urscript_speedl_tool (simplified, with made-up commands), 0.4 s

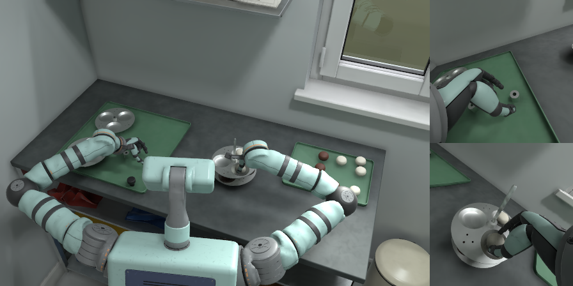R 86 1073 1031, -29 96 7, 25 0 97, 19, tips 13 17 104, 12 59 105, 6 37 55. L -266 1101 1108, 47 88 -6, -12 0 -99, 27, tips 13 -12 104, 13 -66 105, 6 -37 62. Base. Camera 1155, 0 68 73, 100 0 0

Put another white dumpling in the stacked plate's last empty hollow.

right: speedl(in_tool([-0.025, 0.024, -0.086, 0.01, -0.07, -0.09]), a=5)
right: rq_move(141)
right: set_thumb([0.000, -0.021, 0.000])
right: set_index([0.000, 0.031, 0.000])
right: set_middle([0.000, -0.001, 0.015])
left: speedl(in_tool([0.000, 0.000, 0.000, 0.00, 0.00, 0.00]), a=5)
left: rq_move(170)
left: set_thumb([0.000, 0.000, 0.000])
left: set_index([0.000, 0.000, 0.000])
left: set_middle([0.000, 0.000, 0.000])
set_base([0.000, 0.000, 0.000])
